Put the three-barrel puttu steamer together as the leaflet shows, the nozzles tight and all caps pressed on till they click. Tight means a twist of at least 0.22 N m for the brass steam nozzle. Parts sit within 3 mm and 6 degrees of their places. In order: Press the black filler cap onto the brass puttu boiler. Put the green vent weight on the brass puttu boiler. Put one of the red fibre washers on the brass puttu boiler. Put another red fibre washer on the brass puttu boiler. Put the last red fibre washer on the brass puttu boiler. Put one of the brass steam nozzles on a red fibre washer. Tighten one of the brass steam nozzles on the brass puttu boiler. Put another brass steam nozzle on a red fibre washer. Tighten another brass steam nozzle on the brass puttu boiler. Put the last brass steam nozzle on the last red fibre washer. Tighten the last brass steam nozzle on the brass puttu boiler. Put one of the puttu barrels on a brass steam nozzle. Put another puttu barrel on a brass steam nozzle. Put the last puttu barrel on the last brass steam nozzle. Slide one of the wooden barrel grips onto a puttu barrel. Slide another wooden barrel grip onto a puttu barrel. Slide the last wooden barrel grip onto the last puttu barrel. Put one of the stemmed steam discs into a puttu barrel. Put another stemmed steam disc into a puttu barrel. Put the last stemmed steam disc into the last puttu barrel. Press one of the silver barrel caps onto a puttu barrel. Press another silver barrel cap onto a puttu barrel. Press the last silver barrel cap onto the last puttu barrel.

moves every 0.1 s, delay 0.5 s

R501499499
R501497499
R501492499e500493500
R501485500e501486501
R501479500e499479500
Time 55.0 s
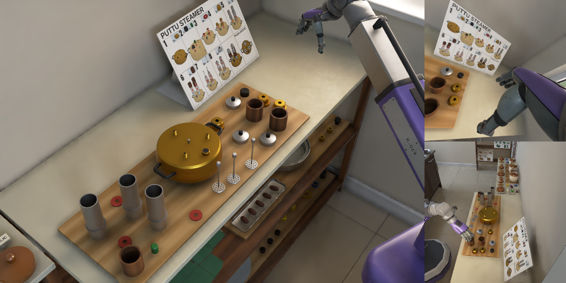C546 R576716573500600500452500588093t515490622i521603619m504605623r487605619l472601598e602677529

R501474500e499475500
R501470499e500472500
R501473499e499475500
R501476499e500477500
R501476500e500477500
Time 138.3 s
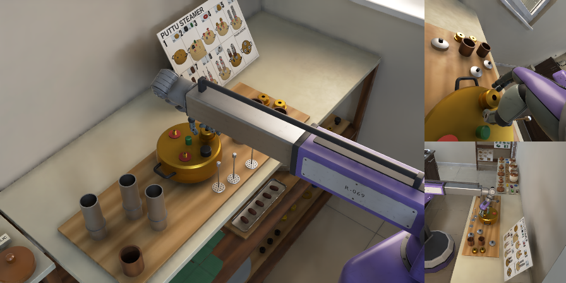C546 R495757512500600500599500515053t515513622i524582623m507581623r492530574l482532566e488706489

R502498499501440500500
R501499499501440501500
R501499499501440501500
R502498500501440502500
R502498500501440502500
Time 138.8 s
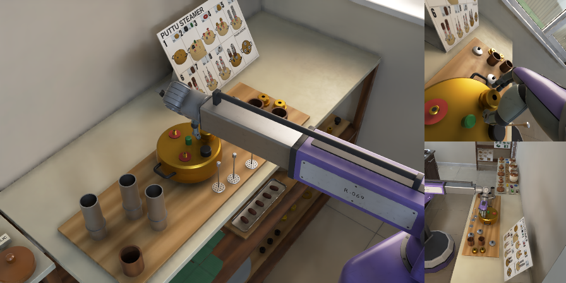C546 R495757512500600499569501573053t515513622i524582623m507581623r491531578l482532570e497706477

R502498500501440502500
R502498500500440502500
R502497501500440502500
R502497501500439502500
R501498501499440502500
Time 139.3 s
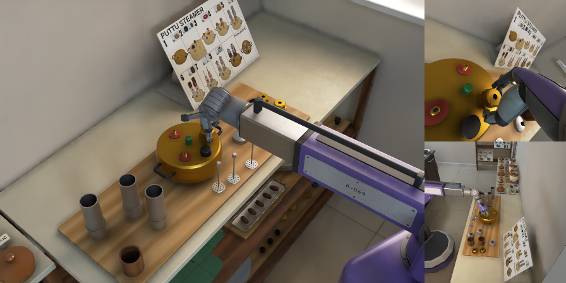C546 R495757512501600499464501593053t515513622i524582623m507581623r491531578l482532570e527706471

R501498501499440502500
R500498501499440502500
R501498500499439501500
R501498501498439500500
R501498501498439500500
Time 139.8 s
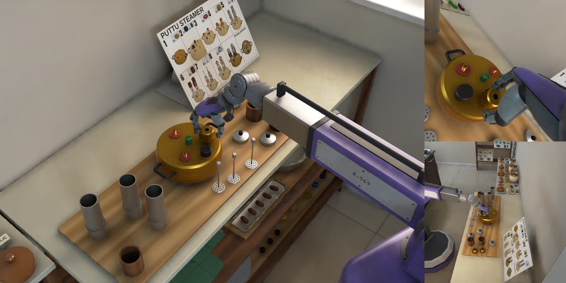C546 R495757512501600501402501518053t515513622i524582623m507581623r491531578l482532570e539706491

R501498501499440500500
R501498500499446500500t500504500i500499500m499496500
R501498500499456499500t500507500i500495500m499494500
R501498499499471499500t500510500i500492500m500494500
R501499499499486499500i500491500m500494500
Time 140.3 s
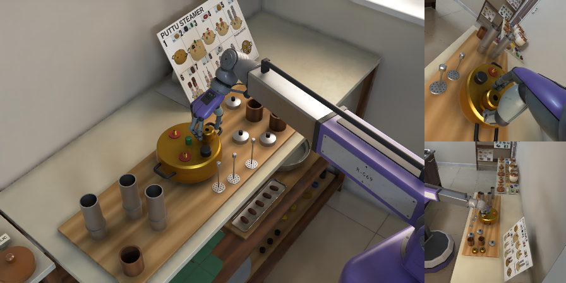C546 R495757512500600501433501426053t515513622i524582623m507581623r491531578l482532570e526706515

R501500499t500501499i500501500m500496499
Rt500511497i499498500m500492498r500499497l501500498
R501500500500506500500t502522493i499493499m500488496r500499496l501499496
R502499500500517500500t503529490i499487498m499486495r500499496
R502499499500532500500t502525491i499491498r500499496l501499496
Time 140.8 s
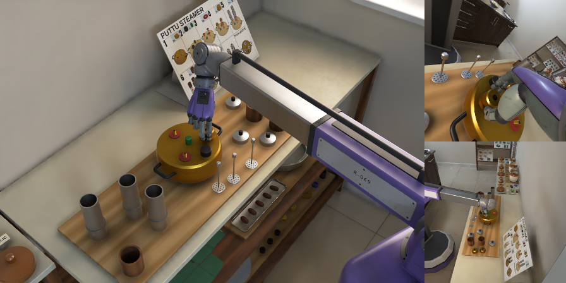C546 R495757512499600500491500400039t516520623i524574623m506574623r491531578l482532570e511706521

R502499499500547500500t502526492i499488498m499483495r500499496l501500496
R502499499500556500500t502523493i499490498m500485496r500499496
R502499499500559501500t502521494i499491499r500499496l501500496
R502499499500560501500t501517495i499494499m501489497r500499496l501500496
R502499499500561501500t501513497i500497499m500491498r500499496l501500496
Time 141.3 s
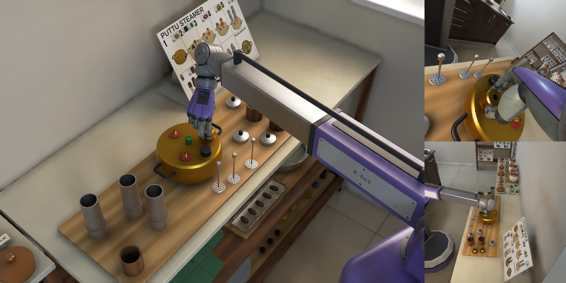C546 R495758512500600500471500404034t516523621i523572623m506571622r491530574l483531565e516706520

R502499499500561500500t501509498i500498499m500492498r500499496l500500497
R502499499501561500500t502507499i500499500m500493499r500500496
R502499500501561500500t502509498i500498500m500492498l500500501
R502499499501560501500t502514497i499494500m500489497l500500501
R502499499501561500500m500488496r500501497
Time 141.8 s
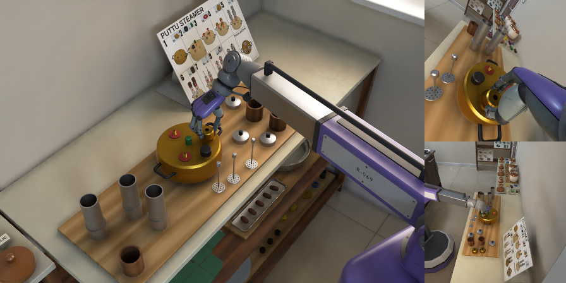C546 R495758512500600500408500462034t515522622i523572623m506572623r492529569l484531559e533706509

R501499499501561500500t501513497i499494499l501500500
R501499499501561500500t501509498i499495499m500490497
R501499499501561499500t501507499i499496500m500492498
R501498499501561499500t501506499i499497500l500500501
R501498500501561499500t500508498i499495499m499491497
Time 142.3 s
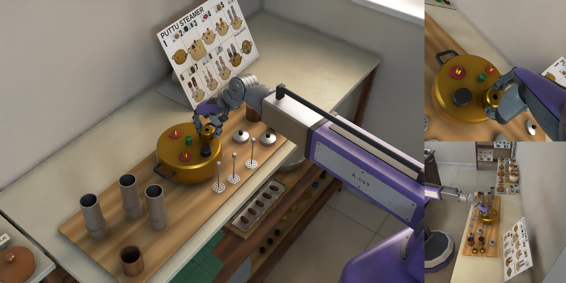C546 R495758512500600498419501559035t515523622i524573623m506573624r492528566l483531557e537706484

R501499500501561499500t500507498i499496499m499492498
R501498500500560498500t500505499i500498499l501500502
R502498500500560498500t500508499i500497500m500492498r500500499
R501498499500560499500t501514497i499494499m500490497
R501498499500555499500t501520494i499492499m500488496
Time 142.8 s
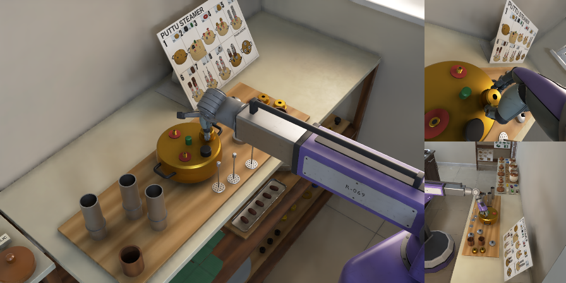C546 R495758512498600499519501598035t516522622i523573623m507572623r492529565l483531557e514706470

R501498500499544499500t501518495i499493499l501500500
R501498500499529499500t500509498i500497499m500494498r500500499
R502497500499515499500t500499500i500501500m499500500r499500500l499500500
Rm500501500r499500500l500500501
Rt500499500i500501500r500501500
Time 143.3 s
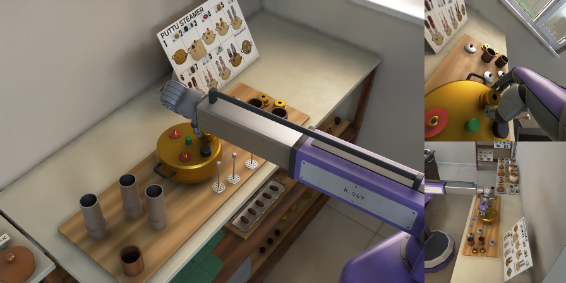C546 R495758512499600501593501538034t516522622i523572623m506571623r492529565l483531557e492706483

Rt500499500i500501500m500501500r501500500l501500500
Ri500502500m500501500
Rt501495500i500505500m500505500l500500501
Rt500493500i500508501m500509500r499501504l500500502
Rt500495500i500506501r499501506l500501508
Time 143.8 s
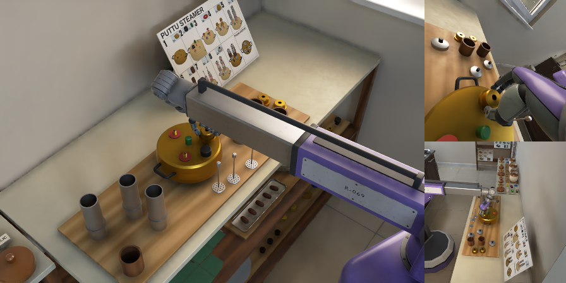C546 R495757512500600500599500512039t516519622i524574623m506573623r493529565l483531557e488706490

Rt499498500i500503500l500500506
Rl500501508
R501499499500492501500r499501503l500501506
R501499499500480501500r499501503l500501506
R501498499500464500500r500501503
R502498500500452500500r500500502
R502499500501443500500r500500502l500501502
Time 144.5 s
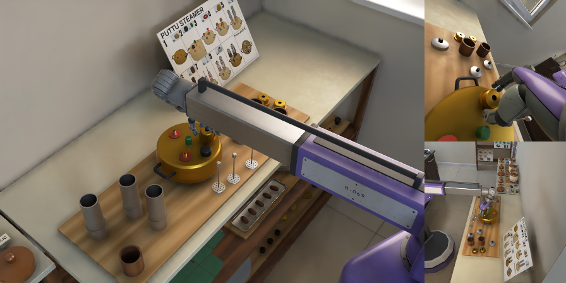C546 R495757512500600500599500512053t516513622i524582624m506582623r492530571l483531563e488706490

R502499499501440501500
R501498499501439501500
R502498499501439501500
R502498499501440501500
R502499499501440502500
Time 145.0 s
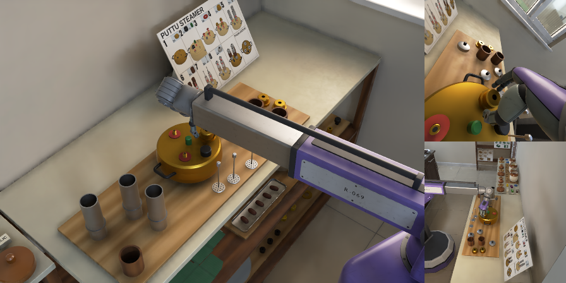C546 R495757512500600499585501552053t515513622i524582623m506582623r492531577l482531569e494706480

R501498500501440502500
R502498500500440502500
R502498501500439502500
R502498501500440502500
R501498501500440502500
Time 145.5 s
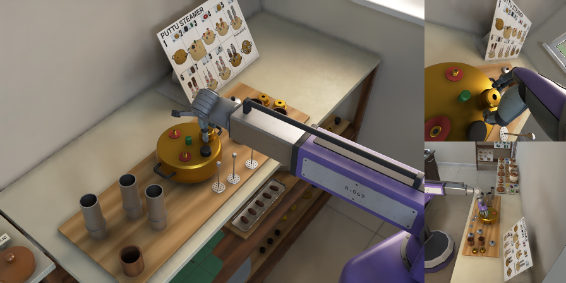C546 R495757512501600499500501600053t515513622i524582623m506582623r491531578l481532570e518706469

R501497501499440502500
R501497501499439502500
R501498501499440502500
R501498500499439501500
R501498500498439500500
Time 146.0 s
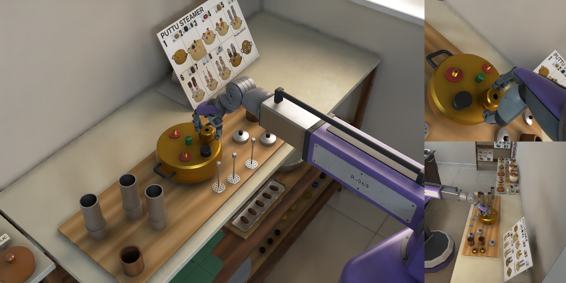C546 R495758512502600500415501552053t515513622i524582623m506582623r491531578l481532570e537706482

R501498501498440500500
R501498501499440500500m500499500
R501498500499448500500t500504500i500496500m500495500
R501498499499458499500t500508500i500493500m500494500
R501499500499475499500t500510500i500491500m500494500
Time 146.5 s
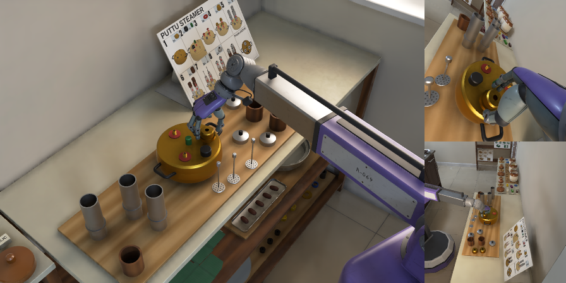C546 R495757512500600502416501446053t515513622i524582623m506582623r491531578l481532570e530706511

R501500500499489499500t500507500i500495500m500494500
Rt500495500i500499500m500498500
R501500499t500505498i499495499m500495498r500499498l501500499
R501500499500508500500t502519494i499489498m500489496r500499496l502499496
R502499500500519500500t503533488i498481496m500481493
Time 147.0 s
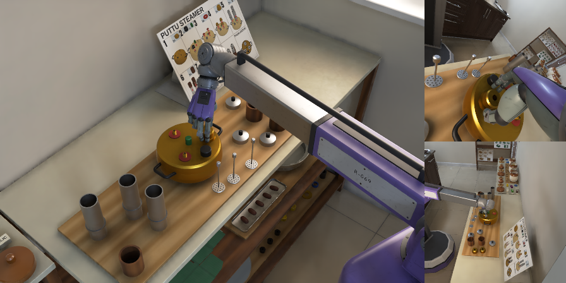C546 R495757512499600501481500402046t515517622i524578623m506578623r491531578l481532570e513706520

R502499500500535500500r500499496l502499496
R502499500500549500500t503529490m499483495r500499496l502500496
R502499500500557500500t504527491i498485497m499485496r500499496l501499496
R502499500500561500500t504522493i498487497m499487496r500499496l501499496
R502499500500561501500t503516495i499490498m500490497r500499496l501499496
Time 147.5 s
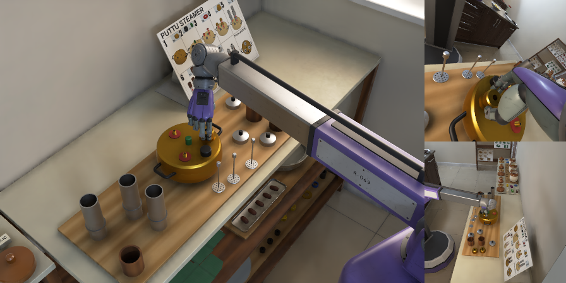C546 R495758512500600500485500401034t515522621i524571623m506571622r491531576l482531568e513707521

R502499500501561501500t503511497i499493499m500493498r500499496
R503499499501561501500t502508499i499495500m500495499r500499496
R503499499501561500500t502505499i499496499m500496499r500499496l500501499
R503499499501560500500i499496499r500500497
R502499499501560500500t502502499i499496499m500496499r500501498l500501501
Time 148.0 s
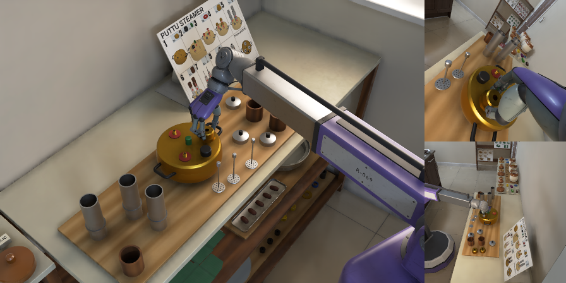C546 R495758512501600500421500439033t514522622i524570623m506571623r492529571l484530562e529707512

R502499499501560500500t502504499i499494499m500494498l500501503
R502498499501560500500t502510498i499491499m500491498
R502498499501560499500t502517496i498487498m500487496r500501498l500500501
R502498499501561499500t502521494i498485497m500485495r500500497l501500499
R502498499501561499500t501518495m500486496
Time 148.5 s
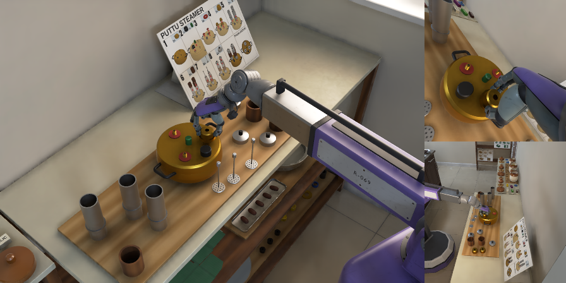C546 R495758512500600499407501537035t515522621i524572623m506572623r492528567l484530558e538706487

R502498499501561499500t501515496i498488498m500489497r499500497l501500499
R501498499501561498500t501512497i498490498m499491497
R501498499500561498500t500510498i498492499m499492498l500500499
R501498499500561498500t500508498i498493499m500493498r500500498
R501498499499560499500t500507498m500494498
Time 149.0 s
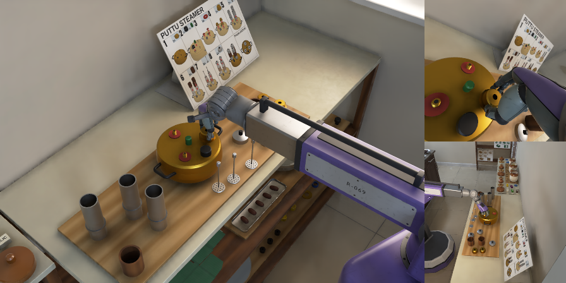C546 R495758512499600498482502598034t516523621i524571623m506572623r492529566l483531559e524706470

R501498499499552499500t500507499i499494499
R501498499499541499500t500506499i499495499m500495499
R501497499499525499500t500503500i500498500m500498500
R501497499499512499500t500501500i500501500m501500500r500500501
Rt500499500m500501500r500500501
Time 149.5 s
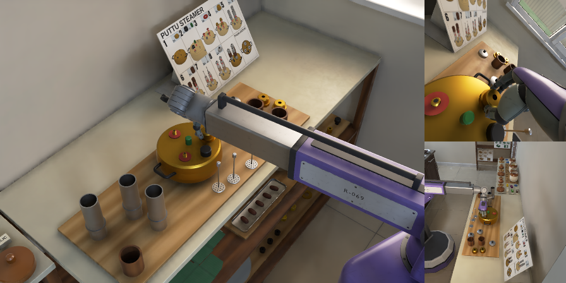C546 R495758512499600500581501558035t516521622i524571623m506571623r492529564l483531557e494706480

Ri500501500r499500500
Rt500499500m500501500r500500499
Rt500498500i500502500m500502500
Rt500495500i499506500m500506500r500500502l500500502
Rt500493500i499508500m500508500r500500503l500499505
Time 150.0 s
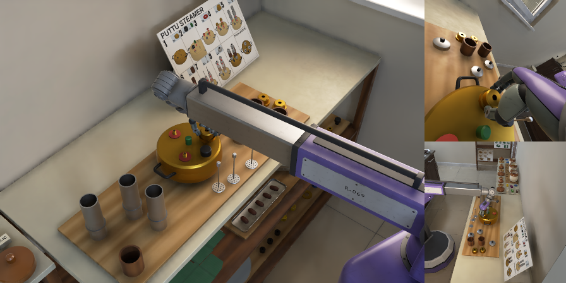C546 R495758512499600500599500513037t516520622i524572623m506572623r492529564l483531556e488706489

Rt499496500r499502509l500501507
Rl500501510
R501498500500499500500r499501506
R501498500500490500500r500501504l500501504
R501499500500477501500r500501503l500501502
R502499499500462501500l500501502
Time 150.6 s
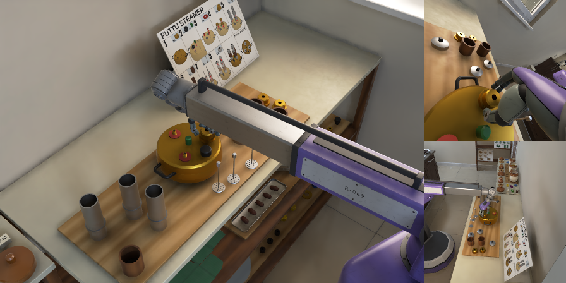C546 R495758512500600500599500512051t516514622i524580623m506580623r492529568l483530560e488706490

R502499499501449501500l500501503
R502498499501442500500
R502498499501440500500
R502499499501440501500
R502499499501440501500
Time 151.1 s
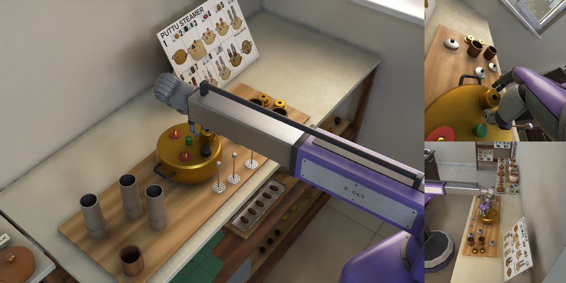C546 R495758512499600499595501532053t515514622i523581623m506582623r491531577l482532568e489706487

R501498499501439501500
R502498500501440502500
R502498500501440502500
R502498500500440502500
R502498501500440502500
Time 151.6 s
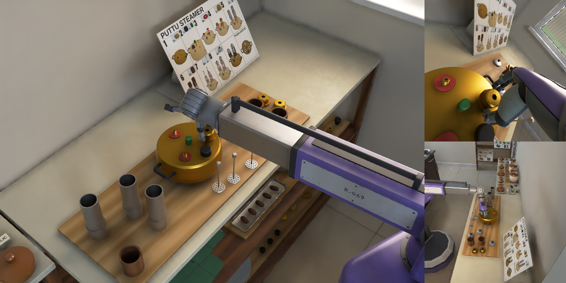C546 R495758512501600499516501599053t515514622i523581623m506582623r491532578l482532570e514706470

R502498501500440502500
R502498501500440502500
R501497501499439502500
R501497501499439502500
R501498501499440502500
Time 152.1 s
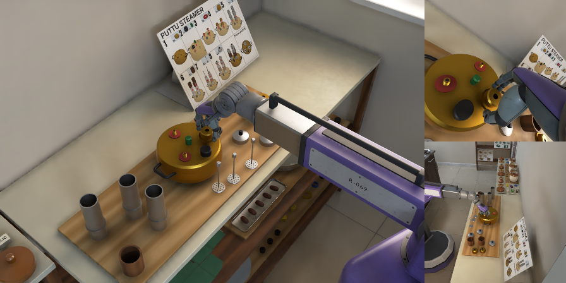C546 R495758512502600499424502565053t515514622i523581623m506582623r491532578l482532570e535706479

R501498500499439501500
R501498501498440500500
R501498501498440500500
R501499501499441500500t500501500i500501500m500497500
R501498500499450500500t500504500i500498500m500494500
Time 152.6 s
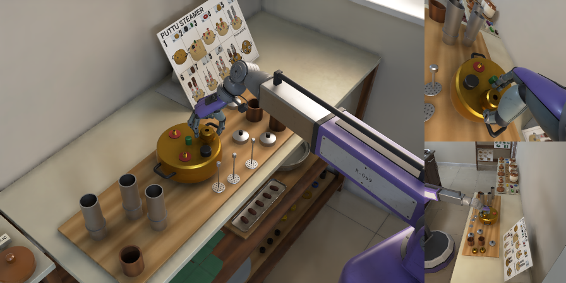C546 R495758512500600501405501470053t515514622i523581623m506582623r491532578l482532570e536706503

R501498499499462499500t500508500i500494500m500491499
R501500500499477499500t500510500i500491500m500490499
R501503500t500508500i500491500m500494500
R501505500t500494500i500493500m499500500
R501504499i500495500
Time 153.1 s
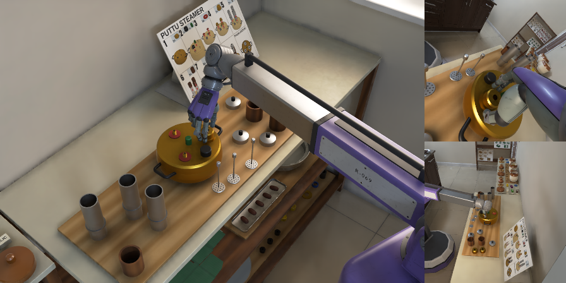C546 R495758512499600501465500406052t515514622i523582623m506580623r491532578l482532570e520706519

R501503500t501508498i500493499m500494498r500499498l500500499
R501502500500501500500t502523494i499487497m500488496r500499496l501499497
R502501501501510500500t503533489i498482495m500483494l501499496
R502501501501523500500t503530490r500499496l502499496
R502502501500539500500t503531489i497481495m499482494r500499496l502500496
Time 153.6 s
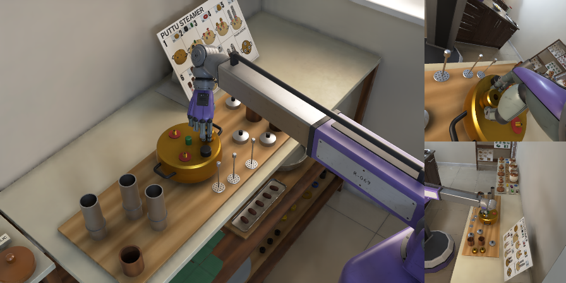C546 R495759512499600499491499400040t515517622i524571623m506572623r491532578l482532570e510708521

R501502501500551500500t504531489r500499496l501500496
R502502501500558500500m499481494r500499496l501499496
R502502501500561500500r500499496l500499496
R502502501500561500500r500499496l500500496
R503502501500561500500r500499496
